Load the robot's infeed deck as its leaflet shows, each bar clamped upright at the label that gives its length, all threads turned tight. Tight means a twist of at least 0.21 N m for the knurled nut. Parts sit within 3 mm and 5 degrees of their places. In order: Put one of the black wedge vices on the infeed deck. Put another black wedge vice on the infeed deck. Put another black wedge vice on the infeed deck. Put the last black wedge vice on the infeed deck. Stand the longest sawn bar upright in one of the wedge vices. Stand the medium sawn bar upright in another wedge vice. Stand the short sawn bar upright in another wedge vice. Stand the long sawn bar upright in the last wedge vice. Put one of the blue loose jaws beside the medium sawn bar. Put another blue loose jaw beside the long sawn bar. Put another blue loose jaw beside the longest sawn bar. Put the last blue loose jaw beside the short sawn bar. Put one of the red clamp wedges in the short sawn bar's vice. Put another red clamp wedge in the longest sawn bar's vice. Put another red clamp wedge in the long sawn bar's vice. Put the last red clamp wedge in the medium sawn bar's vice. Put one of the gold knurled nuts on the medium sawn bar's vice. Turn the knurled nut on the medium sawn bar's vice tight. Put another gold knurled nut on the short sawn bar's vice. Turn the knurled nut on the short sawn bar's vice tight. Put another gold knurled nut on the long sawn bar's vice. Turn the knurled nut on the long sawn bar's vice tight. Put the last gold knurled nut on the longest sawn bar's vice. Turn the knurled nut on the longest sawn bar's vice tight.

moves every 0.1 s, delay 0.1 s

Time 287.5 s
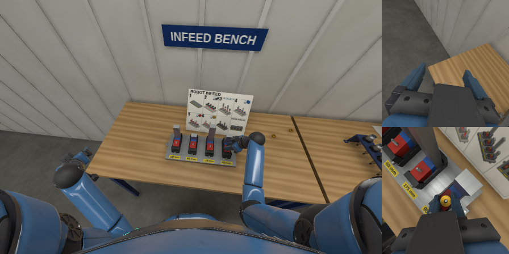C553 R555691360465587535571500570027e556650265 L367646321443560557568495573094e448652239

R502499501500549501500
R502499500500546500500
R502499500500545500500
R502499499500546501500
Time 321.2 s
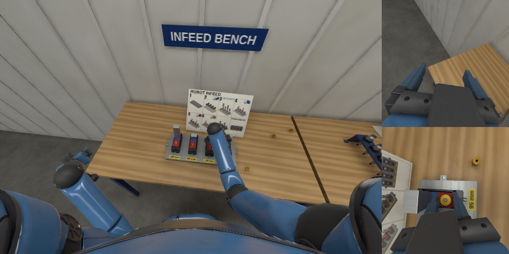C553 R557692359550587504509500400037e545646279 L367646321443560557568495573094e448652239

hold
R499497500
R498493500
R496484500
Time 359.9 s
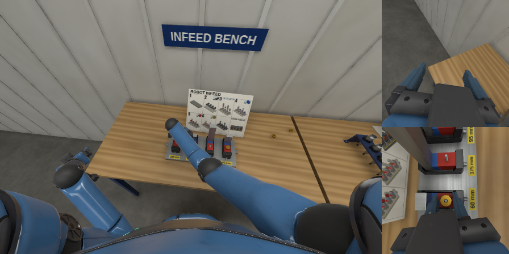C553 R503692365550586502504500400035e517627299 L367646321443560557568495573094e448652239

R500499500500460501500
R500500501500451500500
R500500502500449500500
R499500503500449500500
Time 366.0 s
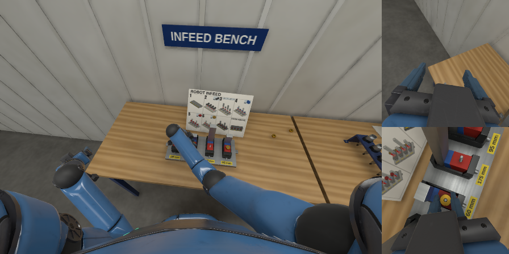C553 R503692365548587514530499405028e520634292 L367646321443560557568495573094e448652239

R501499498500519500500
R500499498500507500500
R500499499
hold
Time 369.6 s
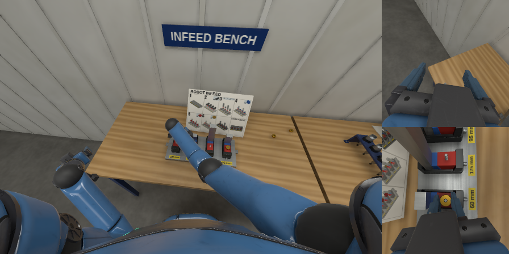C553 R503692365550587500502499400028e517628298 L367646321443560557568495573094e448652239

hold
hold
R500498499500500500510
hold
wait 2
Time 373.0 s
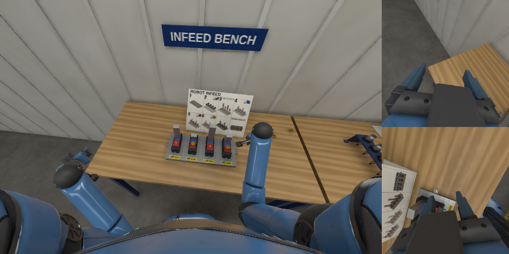C553 R583669345521596519538509408052e556650265 L367646321443560557568495573094e448652239

hold
hold
hold
B503496504
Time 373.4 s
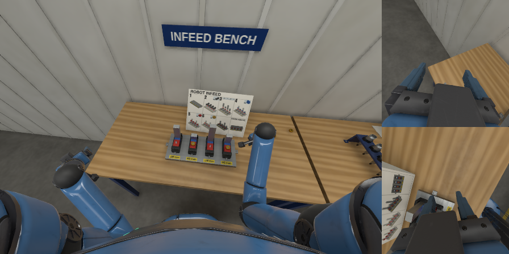C553 R585670344521596517538508408052e556650265 L367646321443560557568495573094e448652239

B509488516
R501501501 B518477532
B527468545
B533461553
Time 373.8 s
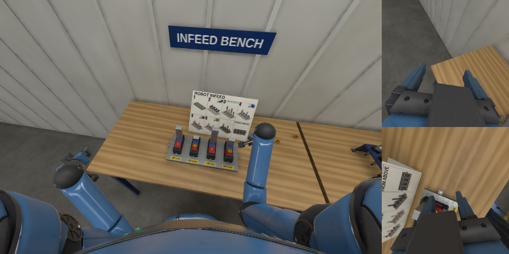C552 R586669345521596518538509408052e557650264 L368646322444560557568494573094e448652240

B535459557
B533460556
B529465549
B522474538
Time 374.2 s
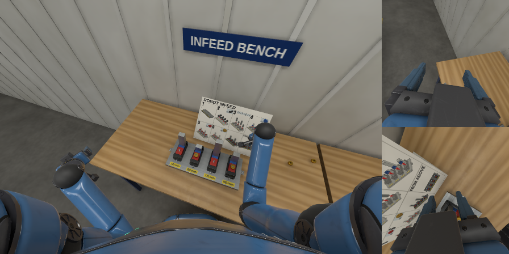C553 R585670344521596517538508408052e553650262 L366645321443560557568495573094e445652237

B514484524
hold
hold
hold
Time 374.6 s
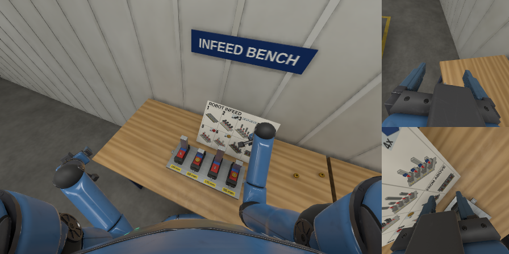C553 R585670344521596517538508408052e556650264 L367646321443560557568495573094e448652238

hold
hold
hold
hold
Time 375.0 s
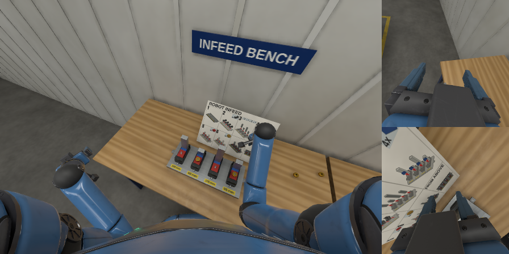C553 R585670344521596517538508408052e556650266 L367646321443560557568495573094e448652239

hold
hold
R502499497
R508499496500499500500
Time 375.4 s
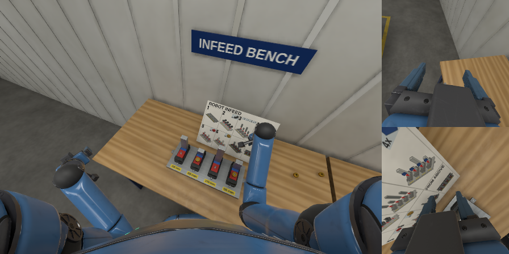C553 R585670344521596517538508408052e556650265 L367646321443560557568495573094e448652239

R520499492500498500500
R533499487500497499500
R545499481501495498500
R554499477501493498500
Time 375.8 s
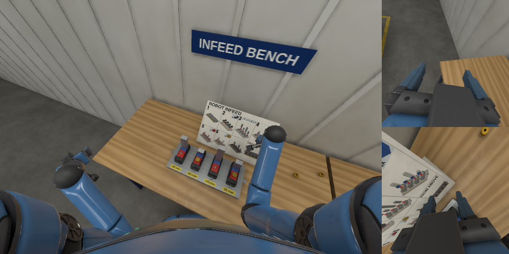C553 R596669339521596518541508409052e558650263 L367646321443560557568495573094e448652239

R559500477502493498500
R561502478502493497500
R562505480502493496500
R563507483502494495500
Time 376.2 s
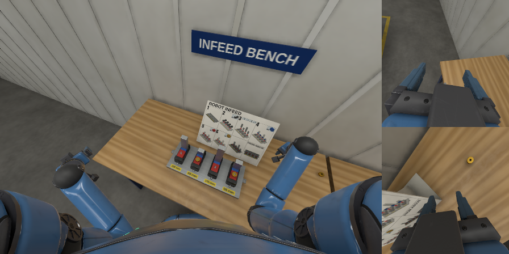C553 R622670330522595524551510415052e563650262 L367646321443560557568495573094e448652239

R563509486502494494500
R563512488502495494500
R563515489502496493500
R563516489501497492500
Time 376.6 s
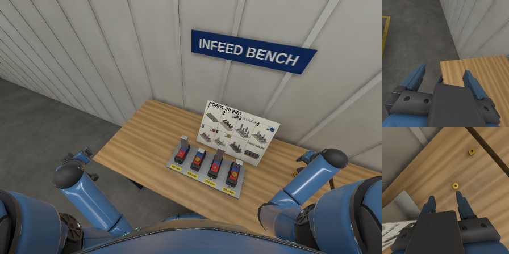C553 R650675324527592529559508420052e572649262 L367646321443560557568495573094e448652239

R563517489501498492500
R561519489501499493500
R555524491500499493500
R547528496500500494500
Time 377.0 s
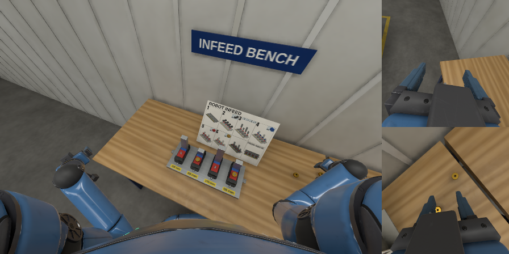C553 R677683319535588531562503422052e585644264 L367646321443560557568495573094e448652239

R534530503500500496500
R522529507
R511520507
R504510505
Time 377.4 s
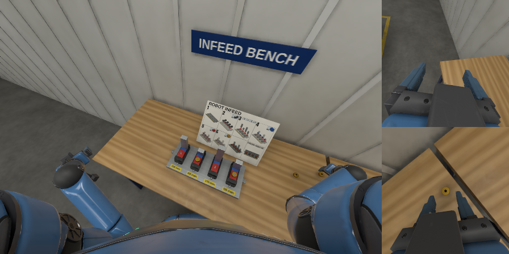C553 R690696320538587531563500422052e595639267 L367646321443560557568495573094e448652239

hold
R500501502
hold
hold
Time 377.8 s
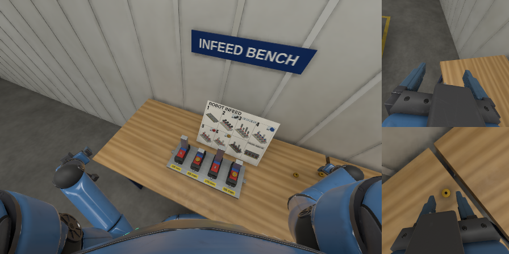C553 R691698321539587531562500422052e597637268 L367646321443560557568495573094e448652239

hold
hold
R500503500
R502507501
R504513503
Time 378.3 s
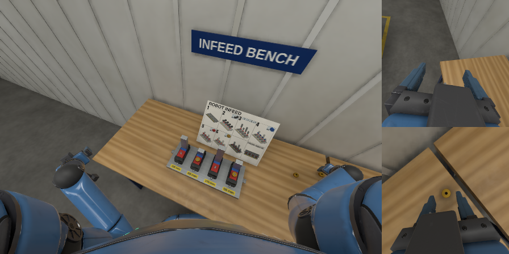C553 R691699321539587531562500422052e597637268 L367646321443560557568495573094e448652239

R506517504
R506518505
R506514505
R504509503
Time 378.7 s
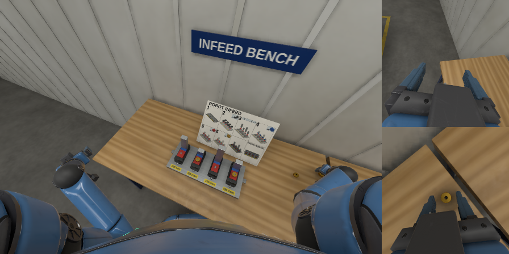C553 R694706323539587531562500422052e601634271 L367646321443560557568495573094e448652239

R502504501
R501501500
hold
hold
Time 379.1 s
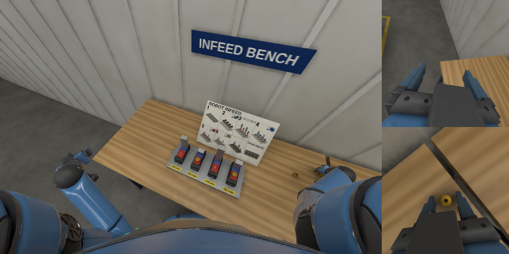C553 R695708324539587531562500422052e604631272 L367646321443560557568495573094e448652239

R500500500500501500460
R500500500500501500460
R500500500500500500460
hold
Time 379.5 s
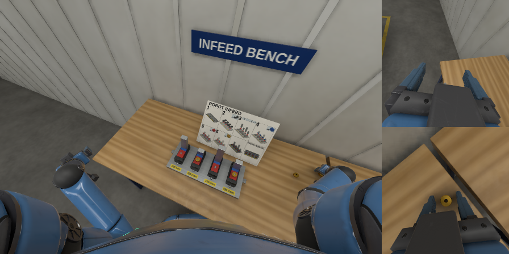C553 R695708324539587531562500421052e604631272 L367646321443560557568495573094e448652239

R500500500500500500460
R500500500500500500469
hold
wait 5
R500496500
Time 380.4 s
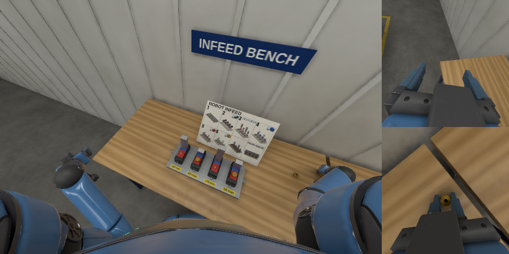C553 R695708324539587531562500421027e604631272 L367646321443560557568495573094e448652239

R499491500
R497480500
R493470500
R479469500500497500500
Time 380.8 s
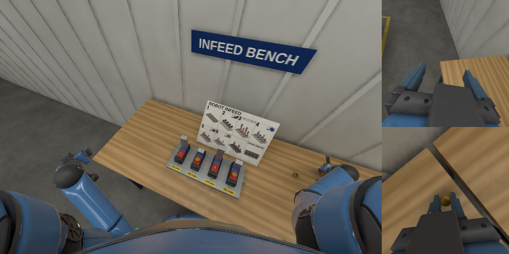C553 R694702323539587531562500421027e601633271 L367646321443560557568495573094e448652239

R464472501500494500500
R449475502500491500500
R440477503501489500500
R435480505501488501500
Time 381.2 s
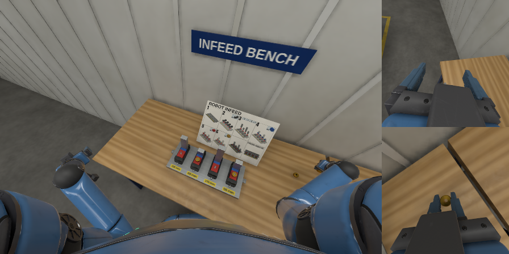C553 R677690324536587534569499428027e588642266 L367646321443560557568495573094e448652239

R434481506500487501500
R434481507500486501500
R435481507500485501500
R434481508500485501500
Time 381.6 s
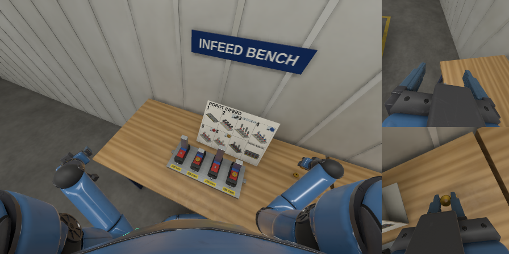C553 R648681326529587541582500443027e570650259 L367646321443560557568495573094e448652239

R434481508500484501500
R433482507500483501500
R433483506500483501500
R432484504500483500500
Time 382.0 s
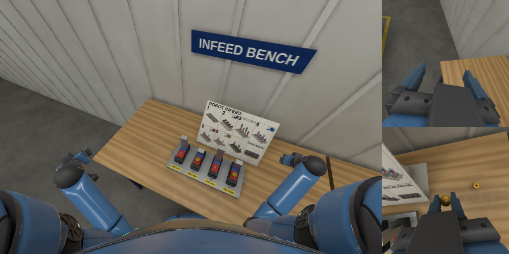C553 R619673329518587546593500464027e557652251 L367646321443560557568495573094e448652239

R432485503501482501500
R431488500501482501500
R431491497500482501500
R431493494500482501500
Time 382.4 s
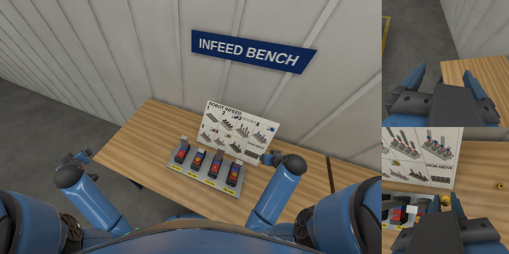C553 R589667329506587549599500488027e548652242 L367646321443560557568495573094e448652239

R431496492500482501500
R430499491500483501500
R430501491500483501500
R431503492500482501500
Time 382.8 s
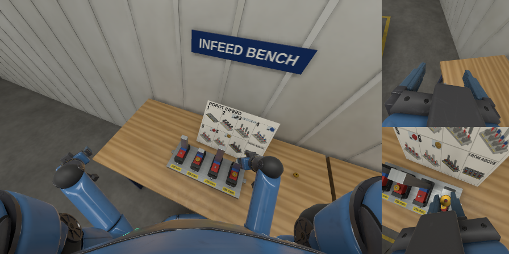C553 R559665325493587549599500514027e546650229 L367646321443560557568495573094e448652239

R431505495500483501500
R431508500500484501500
R431511506500484501500
R433513514500484501500
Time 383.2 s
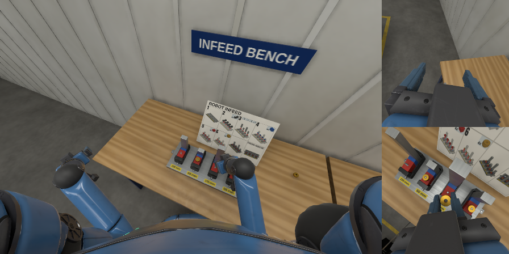C553 R530668324482587546593500537027e555650225 L367646321443560557568495573094e448652239

R435514522500485501500
R439515529499486501500
R442517534500487501500
R447518538500488501500
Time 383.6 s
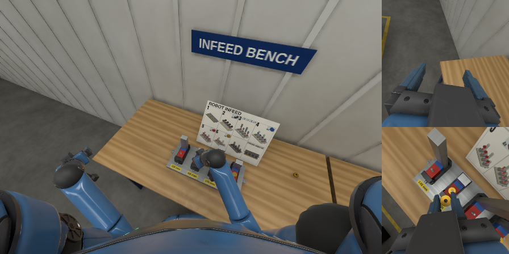C553 R503674334472587541583500556027e554652242 L367646321443560557568495573094e448652239

R452519538500490501500
R463519532500492501500
R474518524501494500500
R486514513
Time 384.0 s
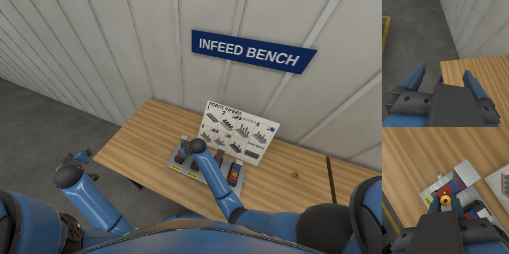C553 R485683348467587536574501567027e544651259 L367646321443560557568495573094e448652239

R495509504
hold
R500501500
hold
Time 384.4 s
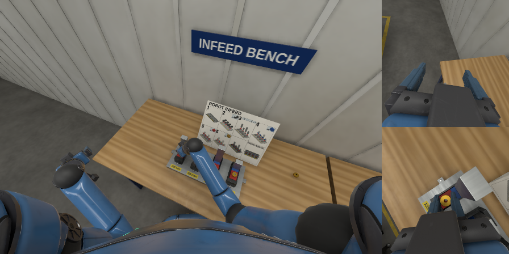C553 R482686351466587536573500568027e542650262 L367646321443560557568495573094e448652239

hold
hold
hold
R500500500
R499501500
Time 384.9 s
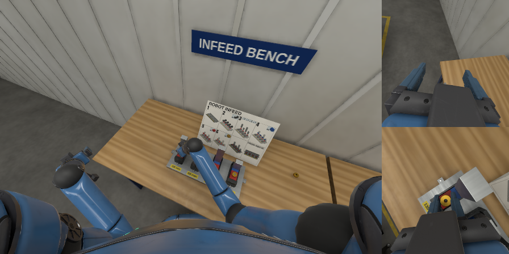C553 R482686351466587536573500568027e542650262 L367646321443560557568495573094e448652239

R499503500500501501500
R499504500
R500505500500500500500
R500505500
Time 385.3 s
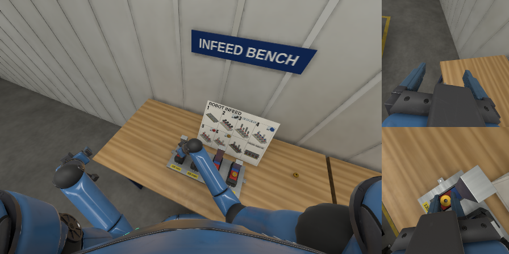C553 R482688351466587536574501567027e542650262 L367646321443560557568495573094e448652239

R500505499
R500507499
R500506500
R500504501
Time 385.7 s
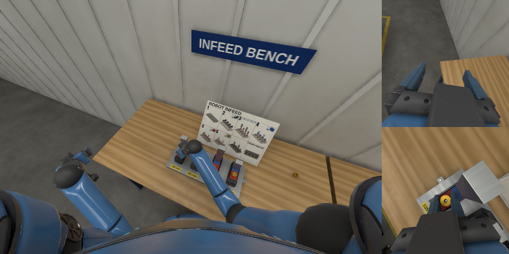C553 R482690351466587536574500568027e542651262 L367646321443560557568495573094e448652239

R500502500
hold
hold
R500501501500511500500
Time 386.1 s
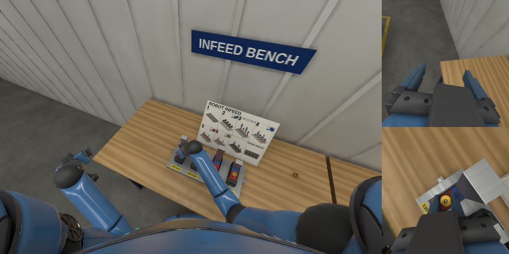C553 R482691351466587537574500568027e543651262 L367646321443560557568495573094e448652239

R501501501500524500500
R501501501500534500500
R502501501499542500500
R502501501499547500500
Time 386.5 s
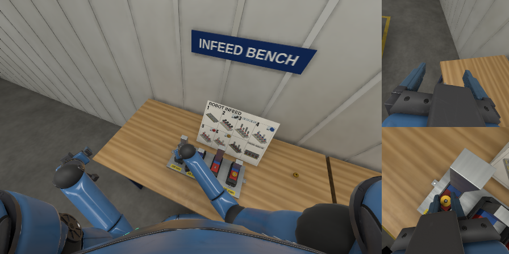C553 R482691351483587547594500533027e541651261 L367646321443560557568495573094e448652239

R502501500500551500500
R502501500500553500500
R502501499500553501500
R502501499500553501500
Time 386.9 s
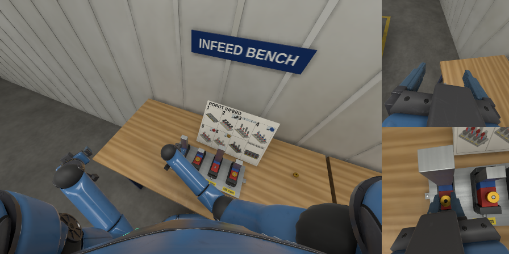C553 R483691351522587545591499458027e530647268 L367646321443560557568495573094e448652239

R501501499500553501500
R501501498500553501500
R500501498500552501510
R500501498500544500508
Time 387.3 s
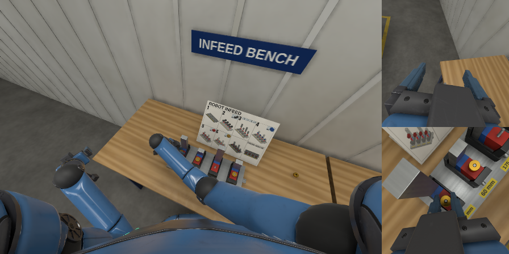C553 R484691350547587516533499405027e515636283 L367646321443560557568495573094e448652239

R499500499500534500500
R499500500500512501500
R500499501501488501500
R500499501501467501500
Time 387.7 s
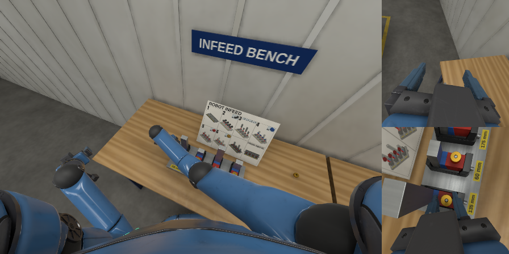C553 R484691350550587499499499400035e509626293 L367646321443560557568495573094e449652239

R500499501500453500500
R500500501500447500500
R499500502501445500500
R498500503501444500500
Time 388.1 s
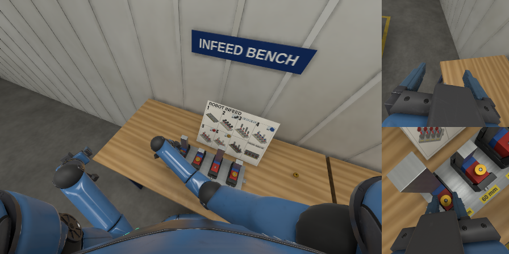C553 R484691351538587531564500423035e518639280 L367646321443560557568495573094e448652240

R498500503500444500500
R498500502500446500500
R497500500501449500500
R497500499501451500500
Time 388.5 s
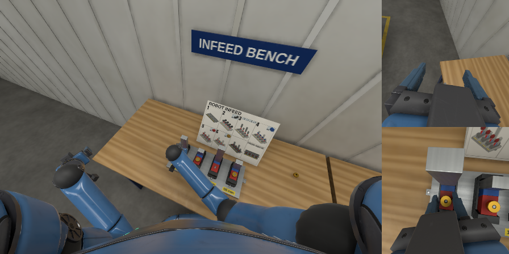C553 R483691351502587549600500496035e534649265 L367646321443560557568495573094e448652239

R498500499500453500500
R498500500500455500465
R498500500501462500500
R499500499501475500500
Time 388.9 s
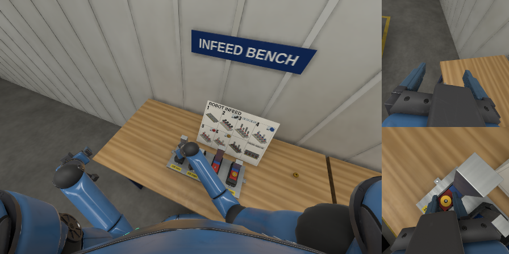C553 R482691351470587539580500560035e542651261 L367646321443560557568495573094e448652239

R500500500500498500500
R501500500500519500500
R502500501500535500500
R502500501499543500500
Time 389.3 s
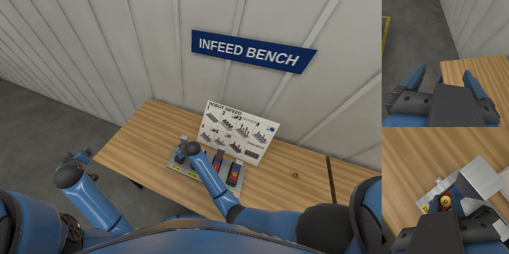C553 R482691351472587542583500555027e543651261 L367646321443560557568495573094e448652239

R502500500499547500500
R502500500500549500500
R502500499500551500500
R502500499500553500500
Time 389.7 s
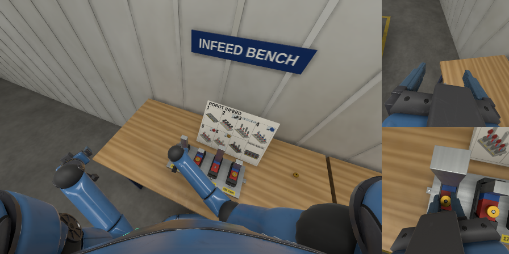C553 R483691351507587549599500486027e535649264 L367646321443560557568495573094e448652239

R502500498500555500500
R501500498500555501500
R501500498500555501500
R500500497500555501500
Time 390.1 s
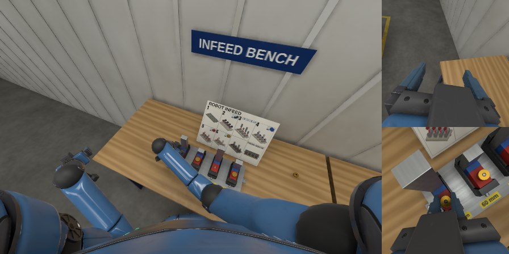C553 R484691351541587528557499418027e520641277 L367646321443560557568495573094e448652239

R499500498500549500510
R499500498500538500508
hold
R499499501501493500500
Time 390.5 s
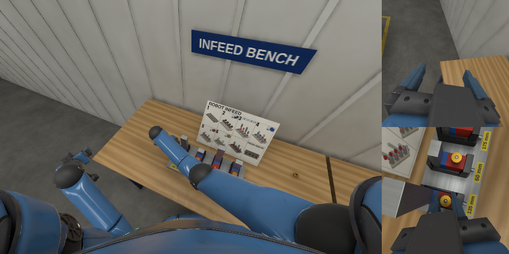C553 R484691350550587497496499400036e509627293 L367646321443560557568495573094e448652239

R500499501501471501500
R500500501500456501500
R500500502500448500500
R499499502501445500500
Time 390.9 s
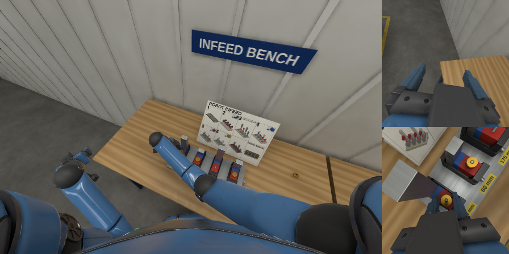C553 R484691350544587521543499410035e514635285 L367646321443560557568495573094e448652239

R499500502501444500500
R498501502501444500500
R498500502500446500500
R498500501500449500500
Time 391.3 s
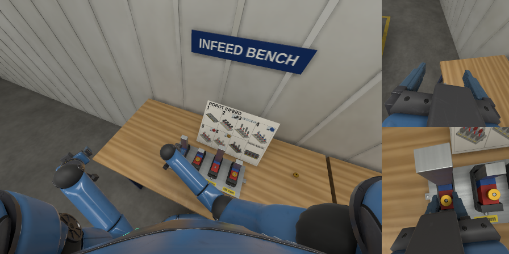C553 R483691351513587547596500472035e529647269 L367646321443560557568495573094e448652239

R498500500501450500500
R497500500501452500500
R498500499501454500465
R498500499501461500500
